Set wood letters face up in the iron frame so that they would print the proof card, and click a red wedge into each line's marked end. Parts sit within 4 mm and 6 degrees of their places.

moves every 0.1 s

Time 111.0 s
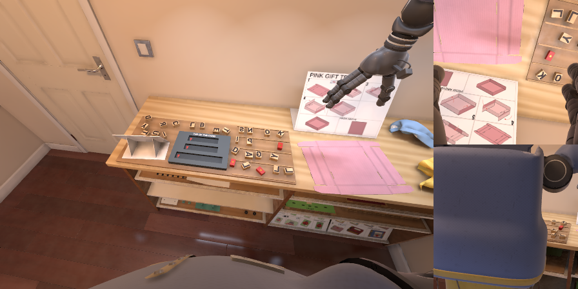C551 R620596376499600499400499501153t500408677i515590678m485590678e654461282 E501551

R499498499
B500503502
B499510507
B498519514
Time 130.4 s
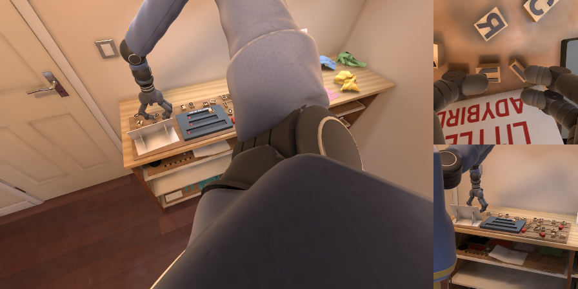C551 R421662425501600501598498522039t500469659i515530660m485530660e500497410 E441551

R478508492500487502500
R491504497500494502500
R498500499
hold
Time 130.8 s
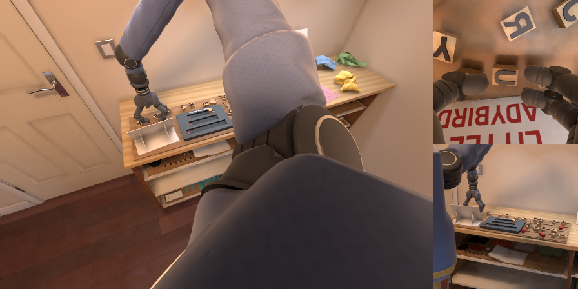C551 R416664424500600501595500530039t500469659i515530660m485530660e493498409 E441551

hold
R500501500t500504500i500499500m500499500
R500505500500501500500t500505499i500498499m500498499
R500509500t500503500i500499500m500499500
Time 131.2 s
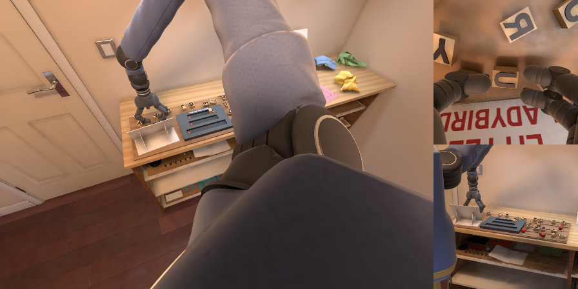C551 R416666424500600500596500529034t500472658i515529660m485529660e493499409 E441551

R500511499500501500500t500502499i500498499m500498499
R500509499i500499500
R501506499
Rt500501500
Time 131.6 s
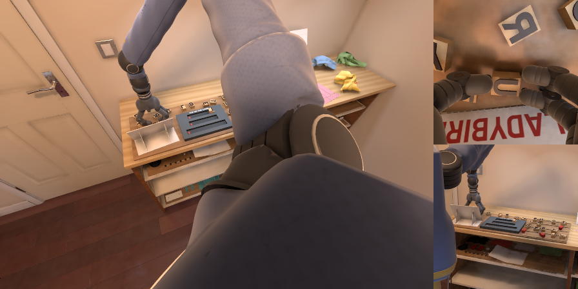C551 R416670424500600500596500529032t500473657i515528660m485527659e491502409 E441551

Rt500498501m500500501
Rt500502501i500496501m500497501
Rt500503501m500496501
Rt500504500i500495500m500495500
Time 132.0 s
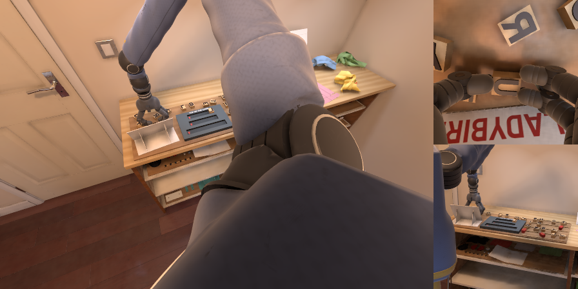C551 R416670424500600500596500529029t500474659i515525660m485526660e491502410 E441551

Rt500499500i500500499m500499500
Rt500501499i500500499m500498499
hold
Rt500502499i500499500m500498499
Rt500502499
Ri500498500
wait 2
R500493498t500503499m500497499
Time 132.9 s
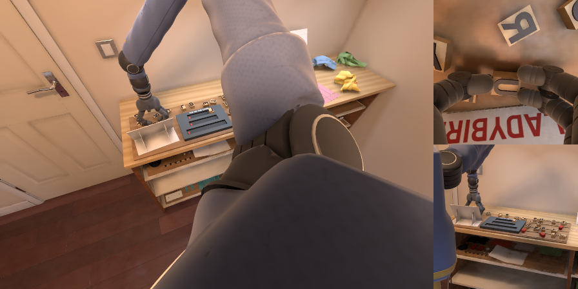C551 R416670425500600500596500529027t500474659i515522659m485525660e491502410 E441551

R501484498500501501500e509499502
R503469498499505501500
R508458497499510500500
R514450495500522500500
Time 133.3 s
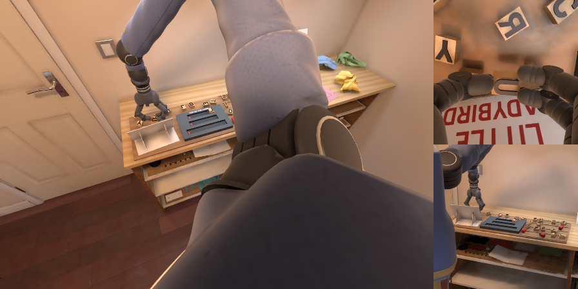C551 R418659424499600500598501521026t500475659i515522659m485525660e499496409 E441551

R521450493500534500500
R526459494499542499500
R528469495499546499500
R527483495499548499500e537511507
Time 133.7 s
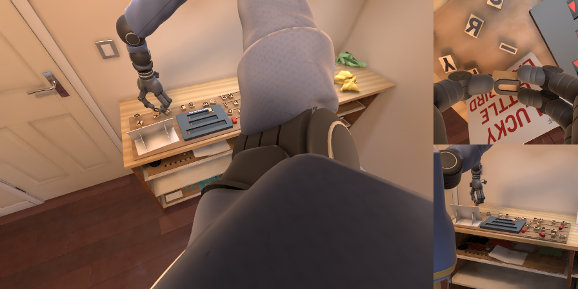C551 R426643422499600500596501473026t500475659i515522659m485525660e518491410 E441551

R527493496499549499500
R527499498499548499500
R526499498499548499500
R526498499500548500500
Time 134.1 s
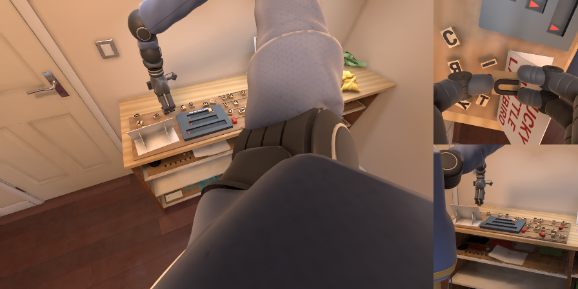C551 R439640421499600499547500411026t500475659i515522659m485525660e533498412 E441551

R526498500500548500500e532521505
R527498502499549500500e531522504
R526499504499549499500e529521503
R525499506499549499500e528521502
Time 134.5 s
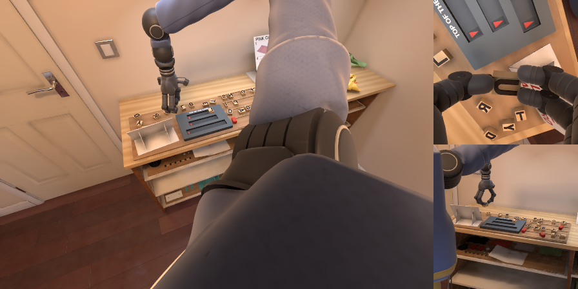C551 R448640422499600500485499401026t500475659i515522659m485525660e548506414 E441551

R524499506500548499500e527522502
R524499508500548500500e527520500
R523499509500548500500e527519499
R523499510500548500500e525522499
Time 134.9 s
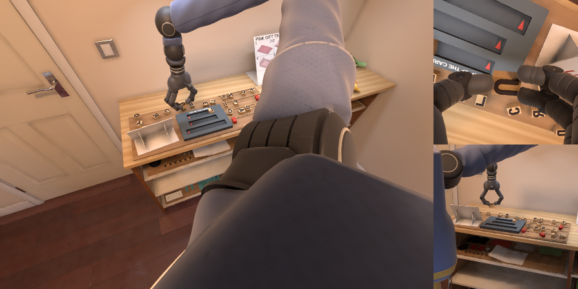C551 R460640426499600500418499442026t500475659i515522659m485525660e561515413 E441551

R522498512500548500500e523523499
R521498513499547500500e522521498
R521499514499547500500e519522498
R521501516500549499500e519523498
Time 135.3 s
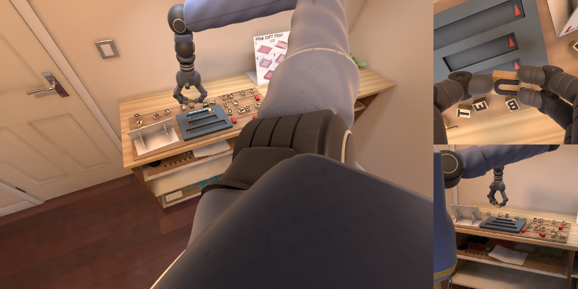C551 R469641432499600499401499510026t500475659i515522659m485525660e571525412 E441551

R521504517500548499500e514519498
R519512517500547500500e508502497
R518522518500546500500e501485497
R517530518500542500500e498490499
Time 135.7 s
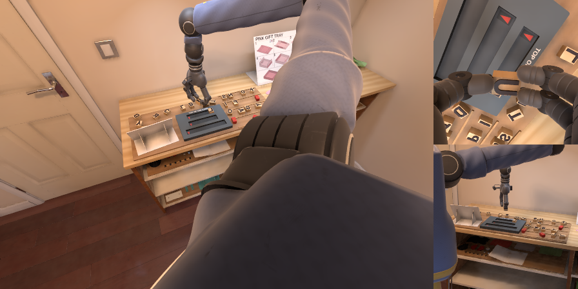C551 R476647440499600499431500572026t500475659i515522659m485525660e575526411 E441551

R514534516501536500500e498508502
R510536510501524500500
R506532505501512500500
R502521501
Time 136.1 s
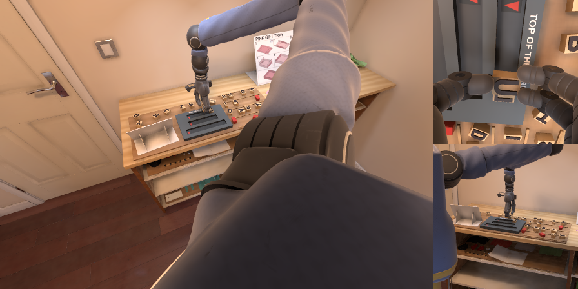C551 R481662445500600499463501593026t500475659i515522659m485525660e573528412 E441551

R500510498501501501500
R500503497
hold
R500498499
